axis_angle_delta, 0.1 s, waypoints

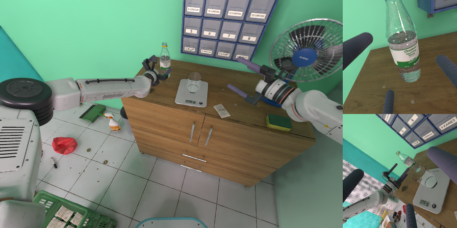R 639 -280 249, 82 57 -3, 57 -82 -6, 116. L 908 58 101, 94 -30 -17, -31 -95 -1, 116. Camera 133 -2 584, 65 -1 -76, -1 -100 0

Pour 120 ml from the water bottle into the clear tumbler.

right position: -0.1 0.1 0.0; rotation: -0.33 0.05 0.94 0.9
left position: 4.6 -1.7 -1.7; rotation: -0.57 0.27 -0.78 0.4
